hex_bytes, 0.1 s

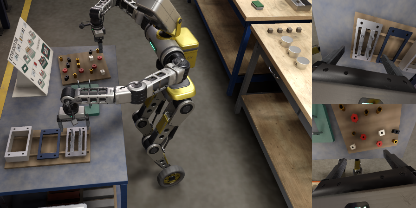R -276 1139 1612, 0 100 0, -34 0 94, 110. L -313 1183 1003, 1 100 1, -99 1 -12, 110. Base. Camera 1320, 4 71 71, 100 -6 0

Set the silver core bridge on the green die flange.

80080080080080080000080780A8617F27F17FD000800800800
